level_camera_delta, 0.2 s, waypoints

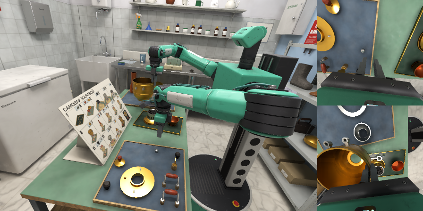R -9 320 974, 1 100 0, 98 -1 -19, 4. L 41 435 583, 0 100 1, 22 -1 98, 23. Base. Camera 541, 3 44 90, 100 -8 0

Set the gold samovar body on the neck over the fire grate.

R550489412500493501496 L519508381499499500500 B500499500
